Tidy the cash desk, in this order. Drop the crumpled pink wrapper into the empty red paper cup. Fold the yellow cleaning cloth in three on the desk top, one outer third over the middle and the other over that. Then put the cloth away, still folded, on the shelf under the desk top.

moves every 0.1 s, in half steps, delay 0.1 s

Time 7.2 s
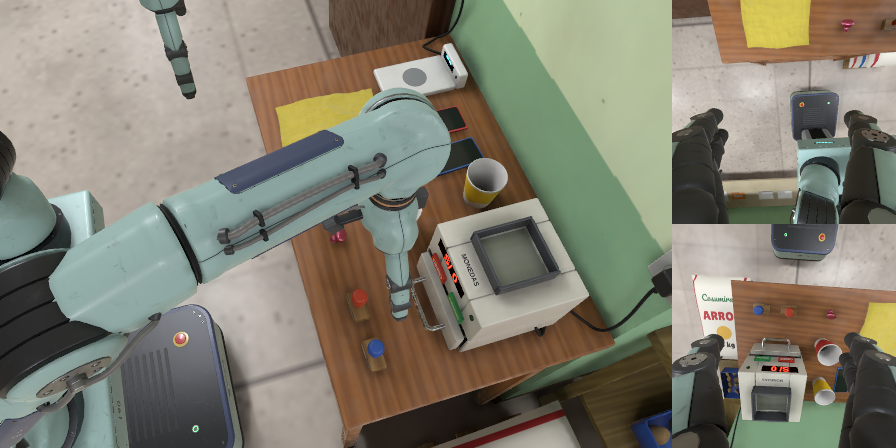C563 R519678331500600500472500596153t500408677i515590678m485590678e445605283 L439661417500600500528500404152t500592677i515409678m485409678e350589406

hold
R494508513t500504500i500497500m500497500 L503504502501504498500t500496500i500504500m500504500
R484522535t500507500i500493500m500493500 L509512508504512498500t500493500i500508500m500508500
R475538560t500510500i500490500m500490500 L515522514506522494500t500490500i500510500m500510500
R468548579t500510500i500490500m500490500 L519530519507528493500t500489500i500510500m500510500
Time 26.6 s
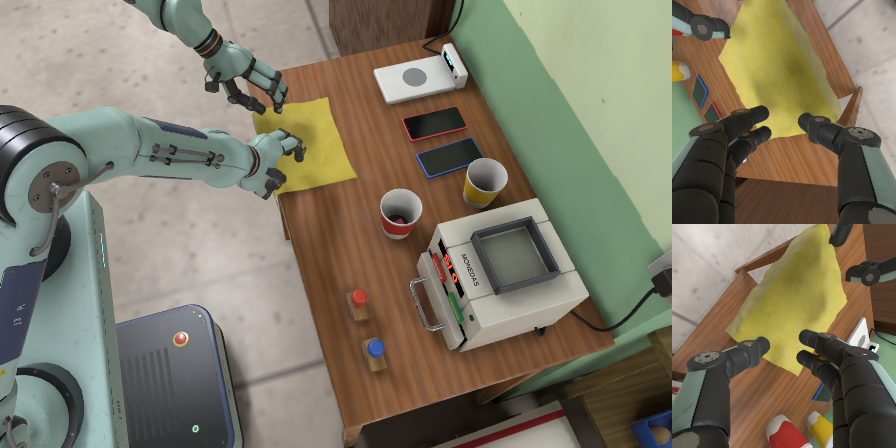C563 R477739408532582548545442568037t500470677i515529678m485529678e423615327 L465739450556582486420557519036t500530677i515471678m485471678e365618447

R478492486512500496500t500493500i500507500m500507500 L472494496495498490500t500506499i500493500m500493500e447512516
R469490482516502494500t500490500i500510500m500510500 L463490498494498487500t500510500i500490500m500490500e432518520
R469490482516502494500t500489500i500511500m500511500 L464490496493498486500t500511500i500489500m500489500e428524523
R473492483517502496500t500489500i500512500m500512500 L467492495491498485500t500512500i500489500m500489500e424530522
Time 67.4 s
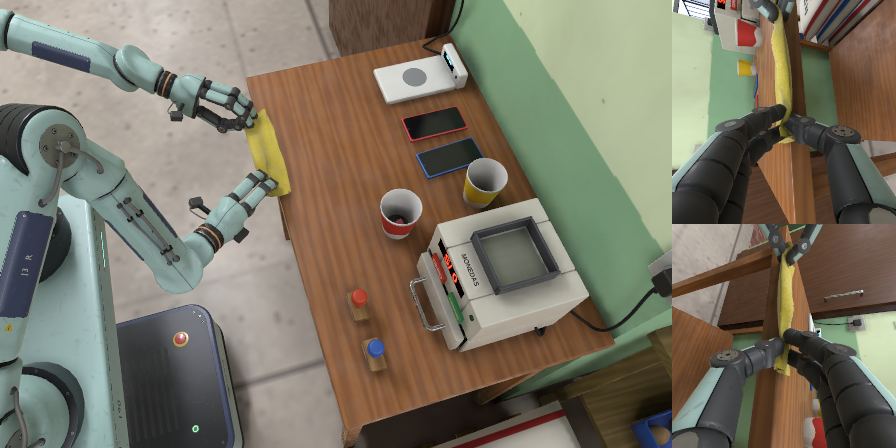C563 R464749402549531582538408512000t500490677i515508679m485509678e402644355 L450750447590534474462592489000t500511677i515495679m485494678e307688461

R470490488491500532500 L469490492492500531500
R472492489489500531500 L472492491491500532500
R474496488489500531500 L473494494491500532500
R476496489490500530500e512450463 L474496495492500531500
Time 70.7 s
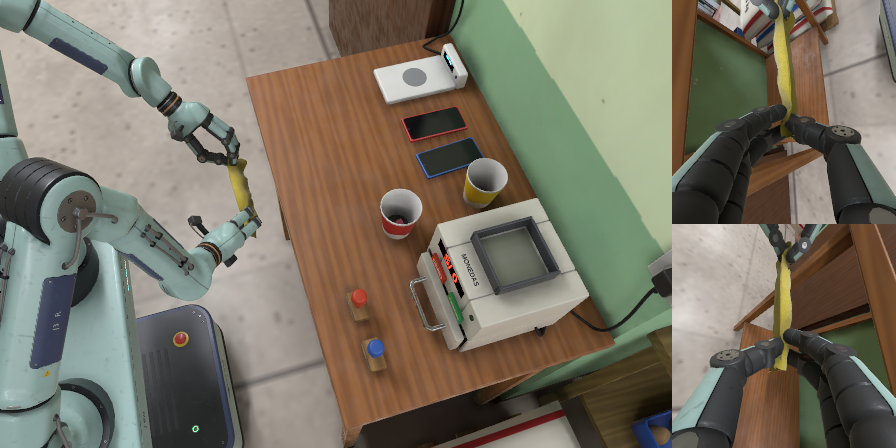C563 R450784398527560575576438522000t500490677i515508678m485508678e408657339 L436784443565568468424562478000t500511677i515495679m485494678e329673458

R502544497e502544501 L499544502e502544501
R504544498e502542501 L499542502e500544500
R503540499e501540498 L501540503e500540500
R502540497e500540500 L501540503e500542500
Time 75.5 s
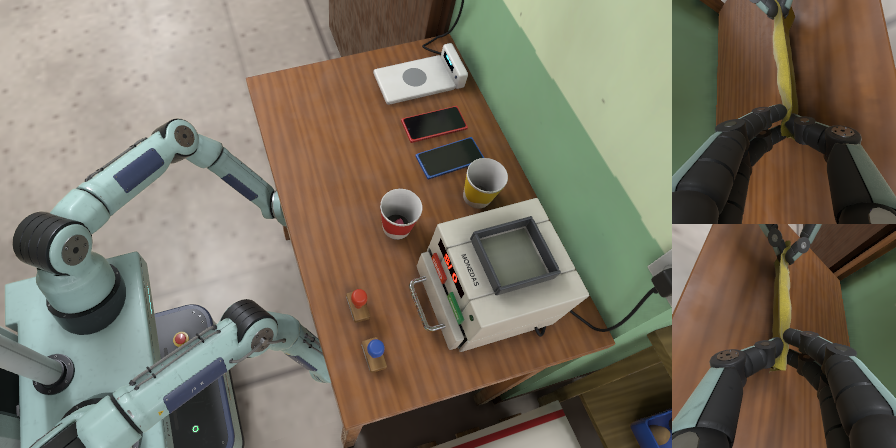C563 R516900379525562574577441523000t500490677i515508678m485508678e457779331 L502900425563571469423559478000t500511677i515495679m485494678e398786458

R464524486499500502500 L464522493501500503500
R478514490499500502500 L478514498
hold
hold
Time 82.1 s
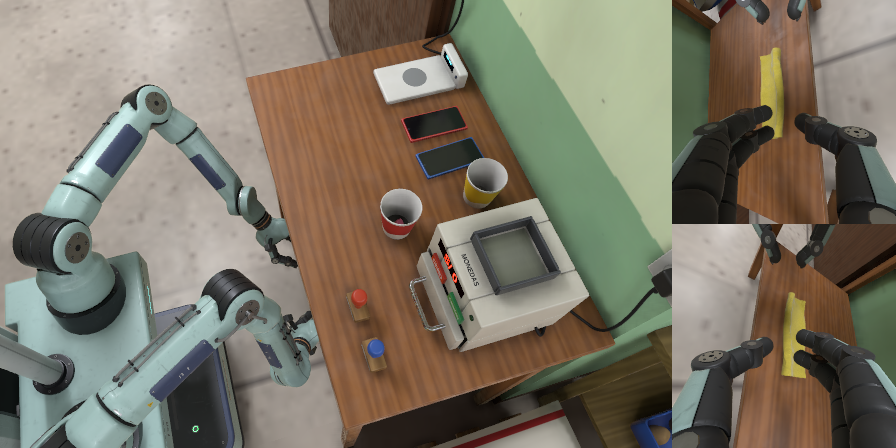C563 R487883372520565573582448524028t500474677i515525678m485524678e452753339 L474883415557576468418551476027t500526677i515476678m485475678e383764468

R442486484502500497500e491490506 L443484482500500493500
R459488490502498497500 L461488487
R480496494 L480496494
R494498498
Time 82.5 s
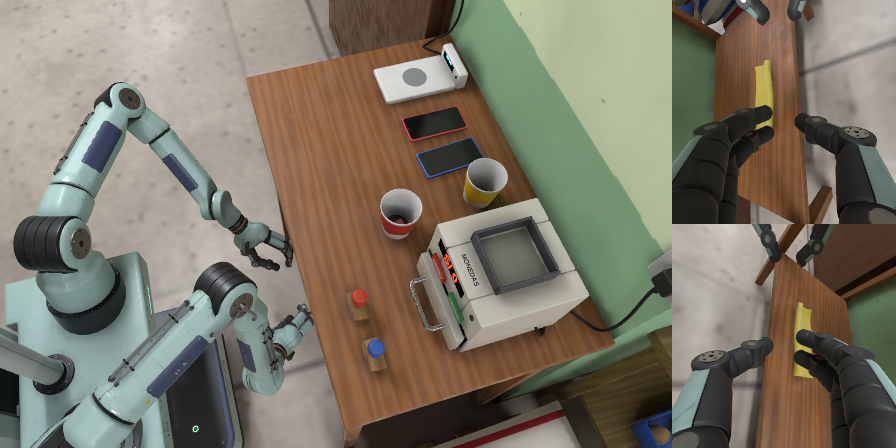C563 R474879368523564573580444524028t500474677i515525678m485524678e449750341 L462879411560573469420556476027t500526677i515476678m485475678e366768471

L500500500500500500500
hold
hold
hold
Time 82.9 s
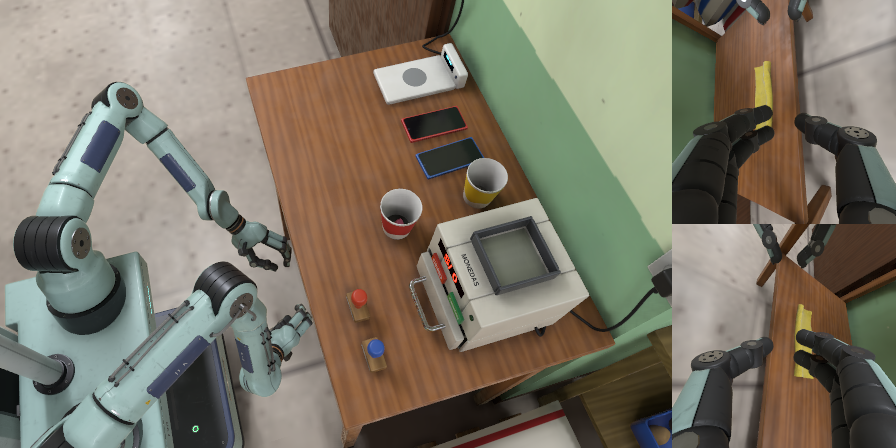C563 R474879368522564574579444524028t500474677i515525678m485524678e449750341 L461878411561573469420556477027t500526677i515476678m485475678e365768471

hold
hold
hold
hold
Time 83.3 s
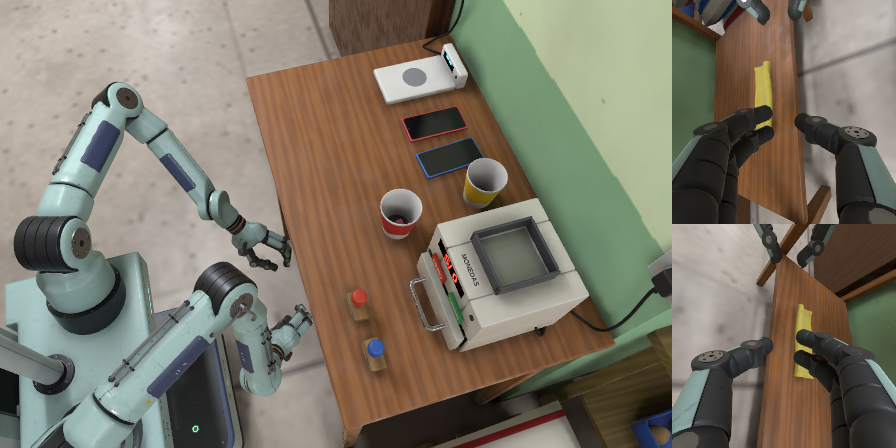C563 R474879368522564574579444524028t500474677i515525678m485524678e449750341 L461879411561573469420556476027t500526677i515476678m485475678e365768471

done
